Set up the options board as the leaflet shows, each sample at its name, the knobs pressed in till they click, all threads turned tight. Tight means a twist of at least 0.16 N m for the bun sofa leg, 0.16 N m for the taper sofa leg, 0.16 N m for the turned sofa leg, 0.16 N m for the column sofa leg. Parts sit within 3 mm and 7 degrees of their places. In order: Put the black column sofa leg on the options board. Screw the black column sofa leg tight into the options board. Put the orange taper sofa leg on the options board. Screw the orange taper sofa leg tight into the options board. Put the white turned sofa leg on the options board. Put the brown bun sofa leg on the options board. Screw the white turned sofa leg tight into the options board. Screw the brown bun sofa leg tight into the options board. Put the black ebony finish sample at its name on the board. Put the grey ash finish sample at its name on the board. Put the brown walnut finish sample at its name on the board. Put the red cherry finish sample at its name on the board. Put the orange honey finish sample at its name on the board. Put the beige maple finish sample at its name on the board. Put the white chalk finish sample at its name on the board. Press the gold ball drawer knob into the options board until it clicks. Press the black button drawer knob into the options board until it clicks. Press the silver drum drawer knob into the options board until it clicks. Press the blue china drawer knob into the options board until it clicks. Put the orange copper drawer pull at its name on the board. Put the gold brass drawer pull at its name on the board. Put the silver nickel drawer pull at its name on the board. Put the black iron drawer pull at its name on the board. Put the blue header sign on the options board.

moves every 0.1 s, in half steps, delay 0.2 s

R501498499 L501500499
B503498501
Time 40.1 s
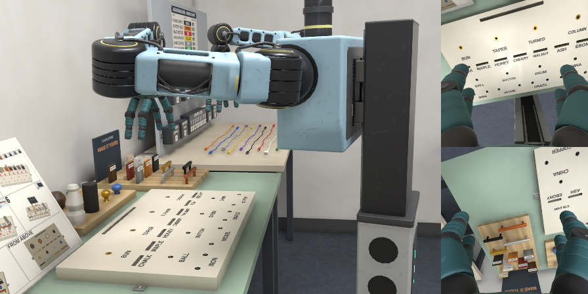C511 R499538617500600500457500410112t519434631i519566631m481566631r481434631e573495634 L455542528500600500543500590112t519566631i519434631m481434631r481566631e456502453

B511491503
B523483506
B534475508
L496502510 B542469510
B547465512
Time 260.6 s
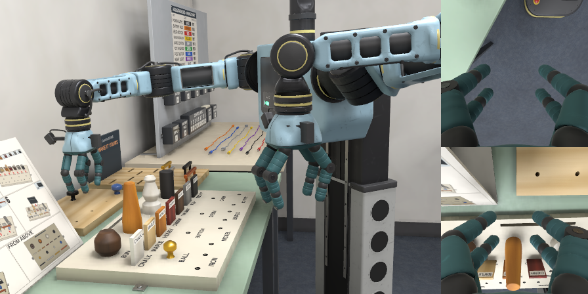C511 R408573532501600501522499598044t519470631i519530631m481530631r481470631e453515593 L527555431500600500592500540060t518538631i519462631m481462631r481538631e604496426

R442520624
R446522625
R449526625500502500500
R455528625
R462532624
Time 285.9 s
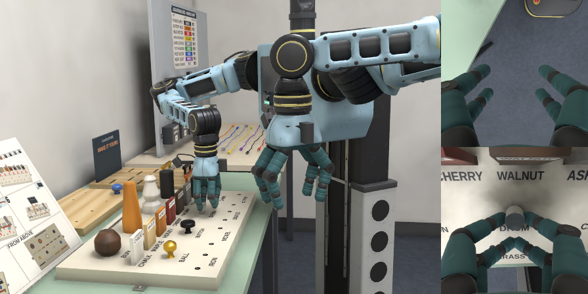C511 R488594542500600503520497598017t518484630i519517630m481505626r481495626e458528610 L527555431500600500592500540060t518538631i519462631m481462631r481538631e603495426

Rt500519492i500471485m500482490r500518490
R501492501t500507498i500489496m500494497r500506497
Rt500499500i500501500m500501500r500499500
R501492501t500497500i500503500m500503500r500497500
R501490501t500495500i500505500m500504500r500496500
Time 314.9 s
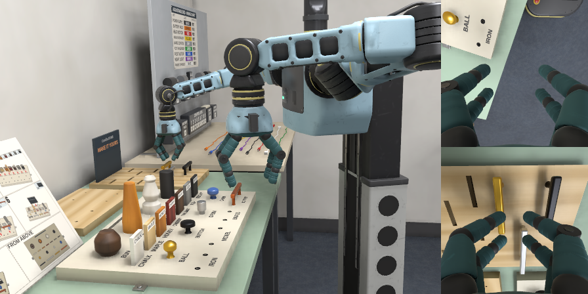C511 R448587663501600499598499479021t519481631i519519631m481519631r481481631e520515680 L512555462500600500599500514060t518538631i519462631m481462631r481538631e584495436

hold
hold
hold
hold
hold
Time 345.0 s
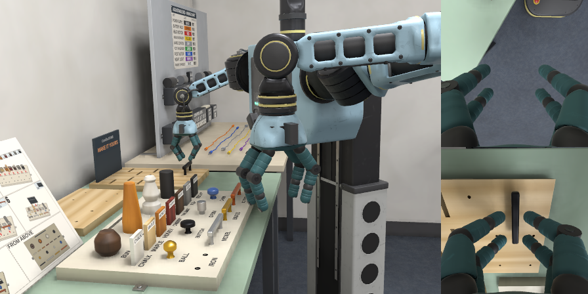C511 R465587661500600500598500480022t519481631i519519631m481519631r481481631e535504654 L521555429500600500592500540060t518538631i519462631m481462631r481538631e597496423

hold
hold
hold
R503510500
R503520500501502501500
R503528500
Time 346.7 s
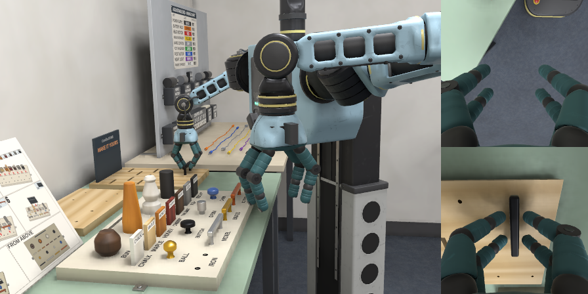C511 R465595661500600500598500479016t519484631i519516631m481516631r481485631e533505655 L521555429500600500592500540060t518538631i519462631m481462631r481538631e597496423

Rt500506500i500495500m500495500r500506500
Rt500505500i500495500m500498500r500501500
Rt500505498i500492497m500492497r500509497
Rt500514492i500477488m500477488r500523487
Rt500522486i500466477m500466477r500535476
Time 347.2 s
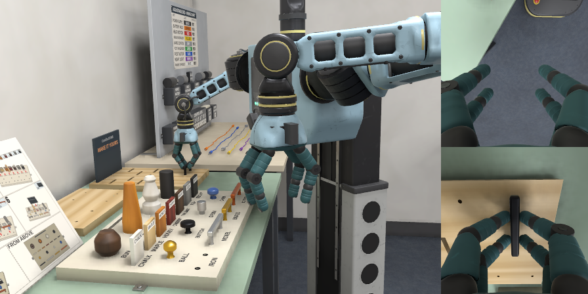C511 R465595661500600501598500479008t519488632i519513632m481513632r481488632e533505655 L521555429500600500592500540060t518538631i519462631m481462631r481538631e597496423

Rt500524485i500464474m500464474r500536474
Rt500523487m500464475r500535475
R501492499i500465475
R501484499
R501474499e509500497
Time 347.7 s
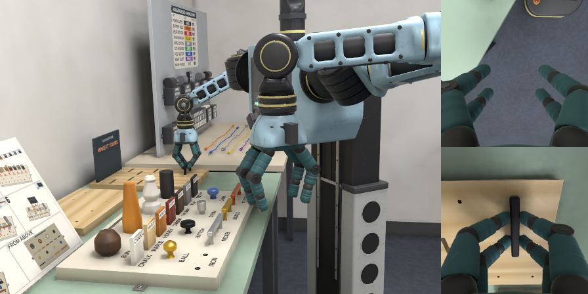C511 R465595661500600500598500479005t519490630i519511631m481511631r481490631e533505655 L521555429500600500592500540060t518538631i519462631m481462631r481538631e597496423

R499466499e516498496
R495456486
R488450470
R480446442
R471444416
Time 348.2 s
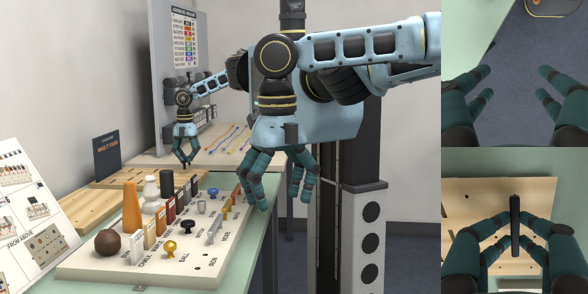C511 R464587659499600501598501479005t519490630i519511631m481511631r481490631e535504654 L521555429500600500592500540060t518538631i519462631m481462631r481538631e597496423

R467446392e473496507
R466450379e466504511
R471454372e456508512
R475458368e442510512
R480462365e429510510
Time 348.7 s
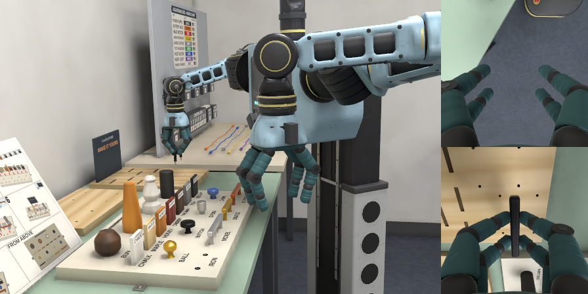C511 R457575634500600501598501479005t519490630i519511631m481511631r481490631e529503655 L521555429500600500592500540060t518538631i519462631m481462631r481538631e597495423

R483466363e416512509
R488470361e405516506
R492472363497498497500
R496474361
R500478360
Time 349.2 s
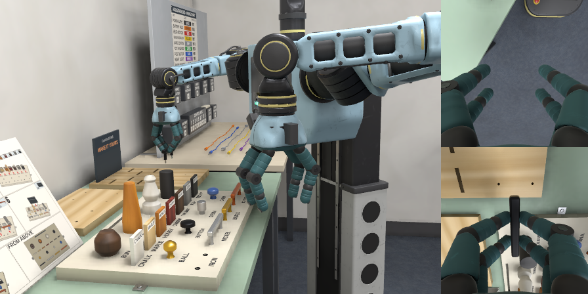C511 R454568605500600501598500479005t519490630i519511631m481511631r481490631e511506657 L521555429500600500592500540060t518538631i519462631m481462631r481538631e597496423

R507480359
R510484359
R516486359
R519488359t500522488e362524416
R523490360e371518402
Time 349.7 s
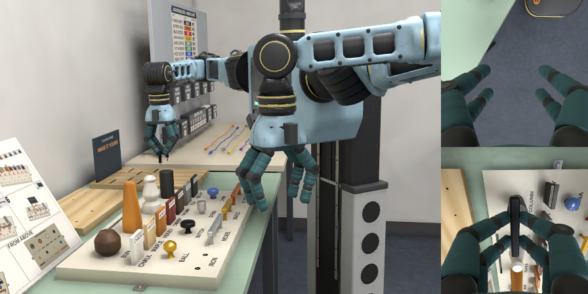C511 R455564577501600501598499480005t519490630i519511631m481511631r481490631e481511648 L521555429500600500592500540060t518538631i519462631m481462631r481538631e597496423

R526494360
R529496360497500500500
R531500360
R533504362
R537506363
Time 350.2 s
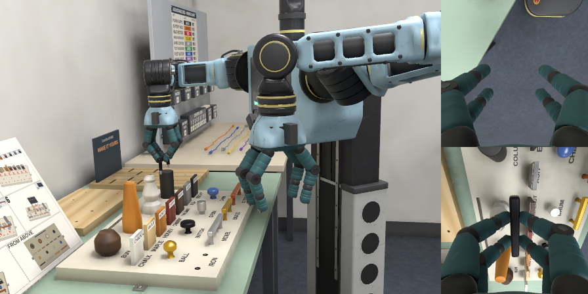C511 R460563547501600501598499480005t519490630i519511631m481511631r481490631e456515623 L521555429500600500592500540060t518538631i519462631m481462631r481538631e597496423

R540510363497500497500e458510354
R543512366e474504353
R544516368
R546520369
R547526368
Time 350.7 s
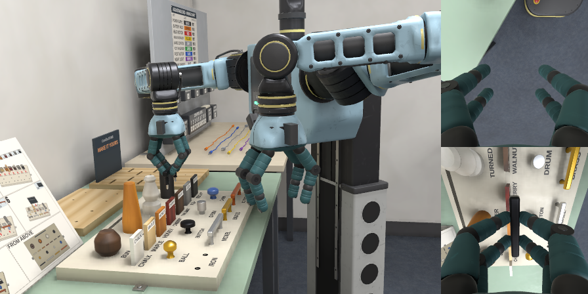C511 R469566515502600501598498480005t519490630i519511631m481511631r481490631e447517591 L521555428500600500592500540060t518538631i519462631m481462631r481538631e597495423

R548530369
R550536373
R550542376
R547550382
R545556389
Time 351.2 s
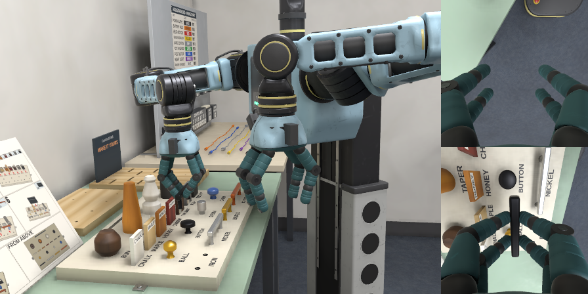C511 R478573490503600501598498480005t519490630i519511631m481511631r481490631e452520562 L521555428500600500592500540060t518538631i519462631m481462631r481538631e597495423

R539562409
R531562431
R518552458
R507538479
R502522493
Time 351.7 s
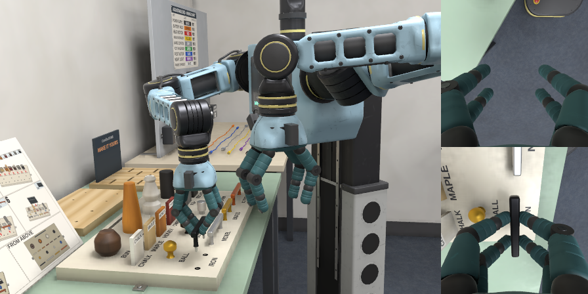C511 R486585471503600501598497480005t519490630i519511631m481511631r481490631e464525545 L521555428500600500592500540060t518538631i519462631m481462631r481538631e597495423

R500512500t500521489i500464474
hold
hold
hold
hold
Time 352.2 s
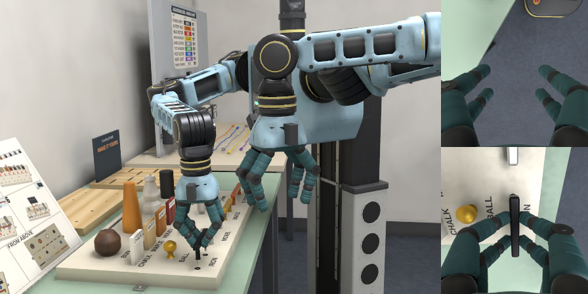C511 R486588470502600500598498480005t519490630i519511631m481511631r481490631e465526544 L521555428500600500592500540060t518538631i519462631m481462631r481538631e597495423

hold
R501498504
R500498506
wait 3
R500500503
R500502503
R500506503497502500500
R500510503
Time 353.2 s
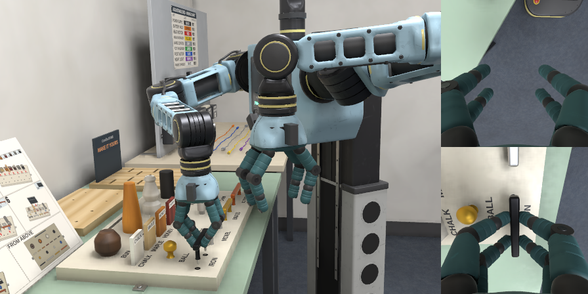C511 R486588470502600500598498480005t519490630i519511631m481511631r481490631e465526544 L521555428500600500592500540060t518538631i519462631m481462631r481538631e597495423

R500512503
R501514501500500500500
R501514501
R501514501
R501512501
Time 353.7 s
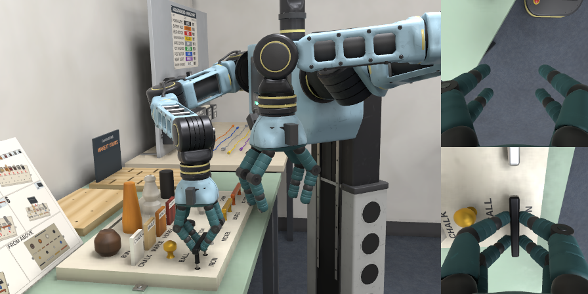C511 R486591470502600499598497479005t519490630i519511631m481511631r481490631e465527544 L521555428500600500592500540060t518538631i519462631m481462631r481538631e597495423

R501508501
hold
hold
hold
R500500503t500516492i500471482m500471483r500528483
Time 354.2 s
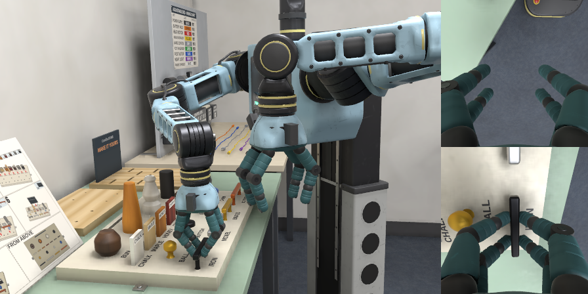C511 R486594470502600499598497479005t519489630i519511631m481512631r481490631e466528544 L521555428500600500592500540060t518538631i519462631m481462631r481538631e597495423

Rt500506498i500489496m500489496r500510496
Rt500499500i500501500m500501500r500499500
Rt500497500i500503500m500503500r500497500
R500496503t500495500i500505500m500505500r500495500
R503490503t500493500i500506499m500506499r500492499
R503480503t500495501i500505500m500505500r500494500
R501472504i500503500m500502500
R494466514
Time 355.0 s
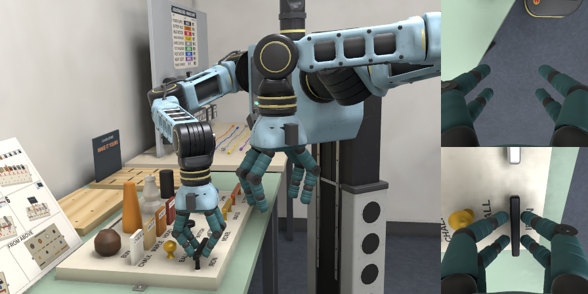C511 R486593470502600499598497479018t519482631i519517631m481518631r481483631e465528544 L521555428500600500592500540060t518538631i519462631m481462631r481538631e597495423

R486460525
R471456551
R458456574
R448458598
R442462612
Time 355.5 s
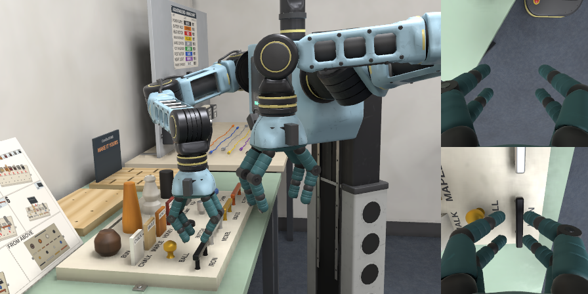C511 R483585475502600498598497479022t519481631i519519631m481519631r481481631e459524551 L521555428500600500592500540060t518538631i519462631m481462631r481538631e597495423

R440466619
R440468622503500500500
R440472625
R442474627
R442476627
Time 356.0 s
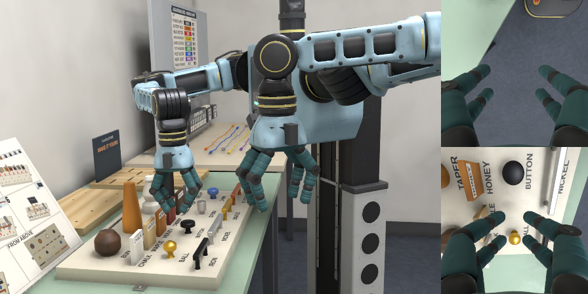C511 R469576501502600498598498479022t519481631i519519631m481519631r481481631e448520577 L521555428500600501592500540060t518538631i519462631m481462631r481538631e597495423

R442476627
R443478628
R443478628501500501500
R443478628
R443480628
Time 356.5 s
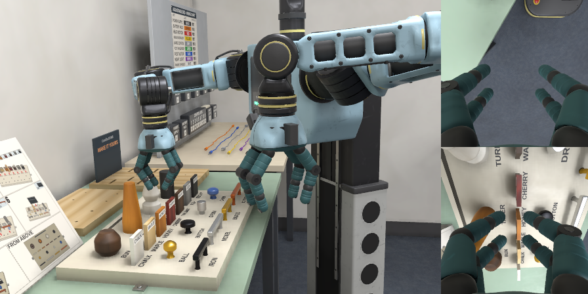C511 R457572526502600498598498479022t519481631i519519631m481519631r481481631e449517606 L521555428500600501592500540060t518538631i519462631m481462631r481538631e597495423

R443480628503498500500
R446482628
R445482629
R445482629
R445482629503500503500
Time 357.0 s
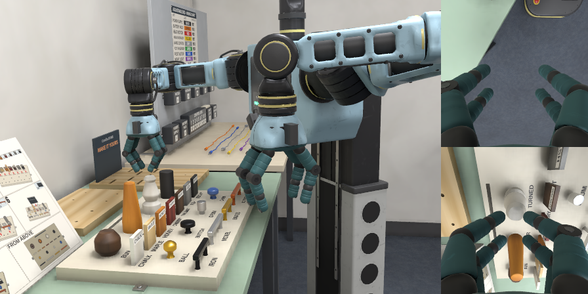C511 R445567553502600498598498480022t519481631i519519631m481519631r481481631e461514631 L521555429500600500592500540060t518538631i519462631m481462631r481538631e597495423

R443482628
R445484627
R445484627
R443484628
R443484628
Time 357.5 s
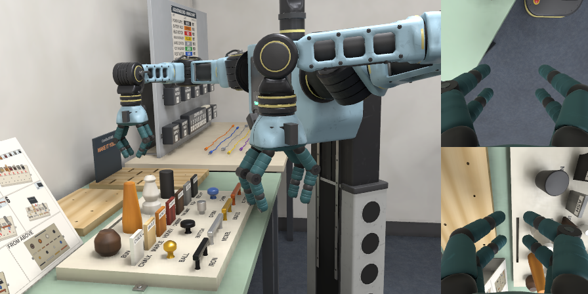C511 R433564580501600499598499480022t519481631i519519631m481519631r481481631e476511645 L521555429500600500592500540060t518538631i519462631m481462631r481538631e597495423

R443484628
R443486628
R443486628
R443488628
R442486627
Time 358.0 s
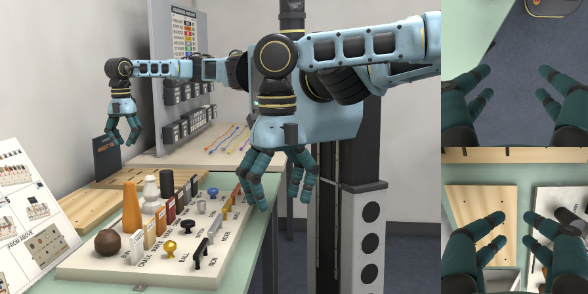C511 R419560610501600499598499480022t519481631i519519631m481519631r481481631e484510650 L521555429500600500592500540060t518538631i519462631m481462631r481538631e597495423

R440488628
R439488627503500503500
R440490625
R439492624
R439494618e443498461 Le500500500
